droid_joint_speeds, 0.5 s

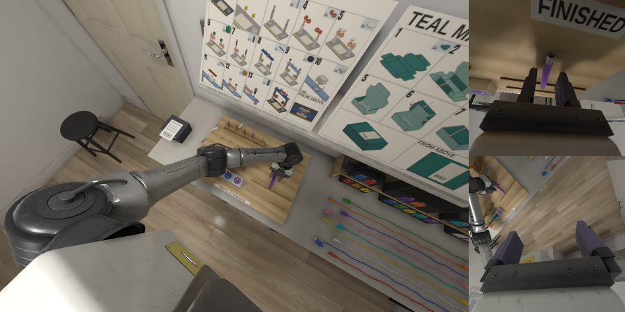R joints 114 73 -72 130 -55 115 -90, 300 -330 596, 0 0 -100, -39 -92 0, 94. L joints 43 1 -61 57 52 -93 55, 483 -18 54, -32 -5 -95, 15 -99 0, 34. Torso joints 551. Base. Head 37 69. Camera 205 34 814, 29 22 -93, 60 -80 0

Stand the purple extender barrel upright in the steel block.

[0.00, 0.00, 0.00, 0.00, 0.00, 0.00, 0.00, 0.00, -0.01, -0.03, 0.00, -0.11, -0.02, 0.07, -0.05, 1.00, 0.000, 0.000, 0.000, 0.000, 0.00, 0.00]
